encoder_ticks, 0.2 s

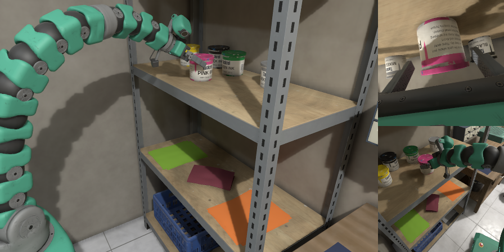R joints -21 6 10 17 -52 16 42, 728 -19 1104, 80 -22 -56, 27 96 1, 110. Torso joints 85. Camera -44 -738 1317, 65 63 -42, 70 -72 0
1815,2111,2159,2242,1452,2225,2531,110,85

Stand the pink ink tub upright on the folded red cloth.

1822,2122,2162,2237,1452,2217,2526,110,85
